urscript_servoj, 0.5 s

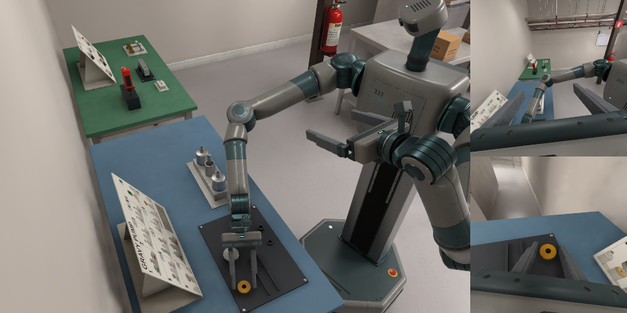R joints 73 27 -105 75 -102 11 2, 787 -18 28, 49 64 -59, 79 -61 0, 55. L joints 74 24 -24 95 -60 88 -20, 547 38 577, -24 -92 -31, -97 22 9, 128. Torso joints 800. Base. Camera 1185 405 1076, -50 -57 -65, -75 66 -1
servoj([1.2759, 0.4643, -1.8366, 1.3105, -1.7740, 0.1885, 0.0302]) # right
rq_move(145) # right
servoj([1.2941, 0.4169, -0.4206, 1.6592, -1.0450, 1.5373, -0.3463]) # left
rq_move(0) # left
set_torso([0.800])
set_base([0.000, 0.000, 0.0000])

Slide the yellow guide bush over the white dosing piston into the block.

servoj([1.2704, 0.4705, -1.8253, 1.3214, -1.8130, 0.1975, 0.0609]) # right
servoj([1.2947, 0.4168, -0.4206, 1.6581, -1.0447, 1.5376, -0.3465]) # left
set_base([0.000, 0.000, -0.0001])
